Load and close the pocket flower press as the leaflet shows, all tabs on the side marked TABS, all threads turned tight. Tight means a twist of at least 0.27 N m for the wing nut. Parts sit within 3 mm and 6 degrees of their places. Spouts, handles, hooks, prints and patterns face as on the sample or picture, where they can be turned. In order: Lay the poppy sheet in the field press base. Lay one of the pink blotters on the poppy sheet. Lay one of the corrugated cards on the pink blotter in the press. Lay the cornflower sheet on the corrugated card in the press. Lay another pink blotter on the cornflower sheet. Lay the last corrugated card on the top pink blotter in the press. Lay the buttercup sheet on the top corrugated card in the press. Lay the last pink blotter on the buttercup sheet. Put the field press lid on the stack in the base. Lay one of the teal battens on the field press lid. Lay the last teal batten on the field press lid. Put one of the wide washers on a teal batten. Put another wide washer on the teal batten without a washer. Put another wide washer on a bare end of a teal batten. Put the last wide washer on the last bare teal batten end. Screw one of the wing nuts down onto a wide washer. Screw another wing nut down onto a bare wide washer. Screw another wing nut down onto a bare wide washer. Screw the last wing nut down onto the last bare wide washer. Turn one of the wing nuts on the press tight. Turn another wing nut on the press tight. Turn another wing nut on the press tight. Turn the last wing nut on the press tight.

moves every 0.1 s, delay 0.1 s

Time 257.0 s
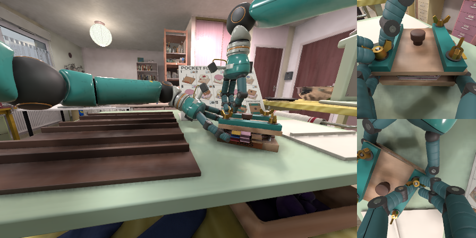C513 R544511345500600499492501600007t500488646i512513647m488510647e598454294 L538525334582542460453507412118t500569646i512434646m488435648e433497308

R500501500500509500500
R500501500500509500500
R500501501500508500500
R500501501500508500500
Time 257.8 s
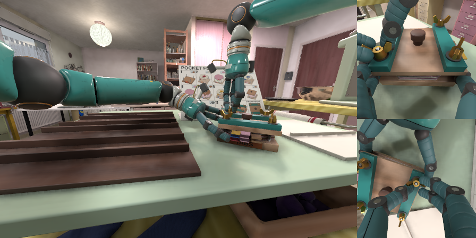C513 R544511345500600499511501599007t500487646i512513647m488510647e598453294 L538525334582542460453507412118t500569645i512434646m488435648e433497308

R500501500500514500500
R500501500500519500500
R500501500500521500500
R500501500500521499500
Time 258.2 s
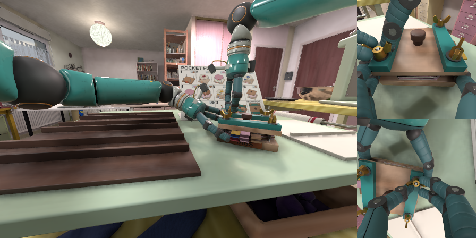C513 R544511344500600499527501596007t500487646i512513647m488510647e598453294 L538525334582542460453507412118t500569645i512434646m488435648e433497308

R500501500500521499500
R500500500500500500500 L500500500500500500500
hold
hold
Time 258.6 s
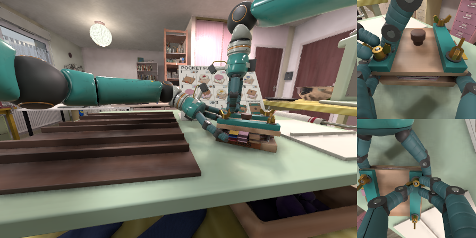C513 R544511344500600499539501592007t500487646i512513647m488510647e599454294 L537525334580542458450507413118t500569645i512433646m488435648e434496309

hold
hold
R500501501500503500500 Li500511503m500532503
R500501501500506500500
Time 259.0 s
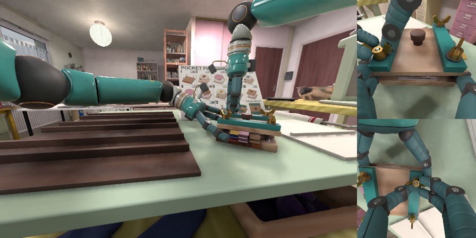C513 R544511344500600499538501592007t500487646i512513647m488510647e598454294 L537525334581542458451507413118t500569645i512433646m488435648e434496309

R499501501501510499500
Lt500467504
R500501502500505500500
Lt500466503i500512502m500533502
